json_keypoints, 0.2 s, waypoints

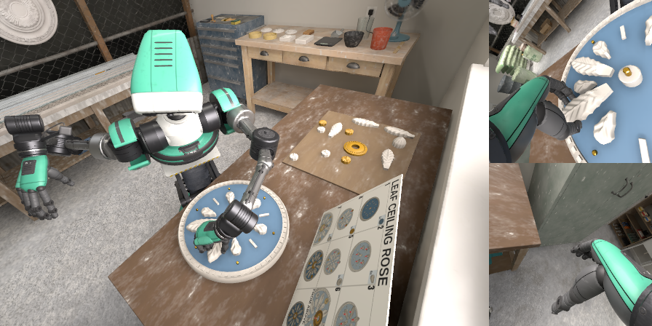R 285 -414 1021, -2 2 -100, 93 -36 -2, 96, tips 15 -12 123, 21 106 124, 4 107 126, -12 107 121, -28 104 102. L 572 -69 861, 10 -10 -99, 77 64 1, 38, tips 15 -20 124, 24 -74 126, 6 -73 125, -11 -43 56, -22 -42 51. Base. Camera 919 -79 1486, -68 28 -68, 46 88 -10
{"right": {"points": [286.4, -416.2, 1140.6, 230.4, -393.5, 1021.8, 338.7, -434.9, 1019.4], "thumb": [15.1, -12.2, 123.0], "index": [21.1, 105.9, 124.1], "middle": [3.9, 106.7, 125.5], "ring": [-12.2, 106.9, 121.3], "little": [-28.3, 104.3, 102.3]}, "left": {"points": [559.9, -56.6, 979.6, 593.9, -50.3, 861.0, 549.2, -87.5, 860.5], "thumb": [14.7, -20.4, 124.2], "index": [23.6, -74.4, 125.5], "middle": [6.2, -72.8, 124.9], "ring": [-10.5, -42.6, 55.7], "little": [-22.2, -42.1, 51.0]}, "base": [0.0, 0.0, 0.000]}

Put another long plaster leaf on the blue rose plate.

{"right": {"points": [286.4, -416.0, 1140.6, 230.3, -393.3, 1021.8, 338.7, -434.7, 1019.4], "thumb": [14.9, -12.0, 123.1], "index": [21.1, 105.6, 124.3], "middle": [3.9, 106.5, 125.5], "ring": [-12.1, 106.7, 121.3], "little": [-28.3, 103.7, 102.7]}, "left": {"points": [559.8, -55.9, 967.1, 588.0, -54.2, 848.5, 554.6, -82.1, 848.1], "thumb": [17.1, -47.7, 116.9], "index": [21.8, -58.5, 122.2], "middle": [6.0, -60.9, 121.4], "ring": [-10.7, -42.8, 55.3], "little": [-21.5, -41.3, 51.0]}, "base": [-0.1, 0.1, 0.000]}
